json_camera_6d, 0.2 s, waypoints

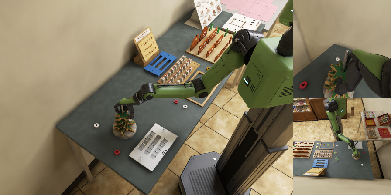R -129 104 1269, -21 87 45, -87 -37 32, 29, tips 17 16 108, 16 77 108, 6 45 63, -10 43 56. Base. Camera 1159, 1 -65 -76
{"arm": {"position": [-0.129, 0.104, 1.269], "rotation": [-0.441, 0.326, -0.836, -0.874, -0.369, 0.316], "gripper": 0.029, "thumb": [0.017, 0.016, 0.108], "index": [0.016, 0.077, 0.108], "middle": [0.006, 0.045, 0.063], "ring": [-0.010, 0.043, 0.056]}, "base": [0.000, 0.000, 0.000]}

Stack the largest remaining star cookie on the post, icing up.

{"arm": {"position": [-0.125, 0.091, 1.265], "rotation": [-0.441, 0.322, -0.838, -0.869, -0.385, 0.310], "gripper": 0.034, "thumb": [0.017, 0.013, 0.110], "index": [0.016, 0.080, 0.111], "middle": [0.006, 0.045, 0.063], "ring": [-0.010, 0.043, 0.056]}, "base": [0.000, 0.000, 0.000]}
